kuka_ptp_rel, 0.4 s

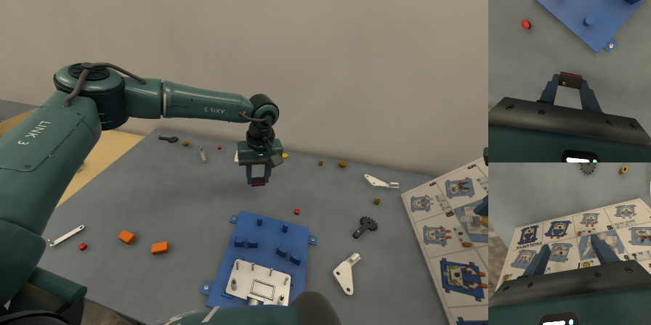R joints 91 69 -82 105 -87 99 -53, 428 -351 169, -1 0 -100, 100 0 -1, 77. L joints 98 25 -109 84 -80 76 -100, 513 106 82, 0 0 -100, -40 92 0, 39. Torso joints 350. Base. Head 17 40. Camera 111 25 487, 73 22 -64, 29 -96 0

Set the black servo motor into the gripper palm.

L: PTP_REL {A1 5.39, A2 2.66, A3 0.56, A4 18.75, A5 0.27, A6 0.31, A7 7.96}
L: GRIP(28.4)
